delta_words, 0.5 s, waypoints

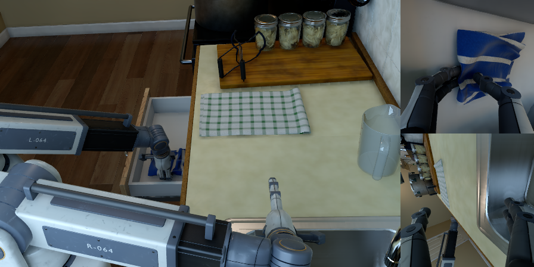R 111 710 606, 3 53 85, -3 85 -53, 126, tips 0 -76 145, 12 73 147, -12 74 146. L -191 1055 1146, 2 93 37, 4 -37 93, 19, tips 0 19 145, 12 -17 146, -12 -17 146. Camera 1693, -4 61 79, 100 7 0

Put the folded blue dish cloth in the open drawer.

R right 0t500501501i500500501m500500500 L right 2 up 42 away 2 open 10t500504501i500495501m500495500
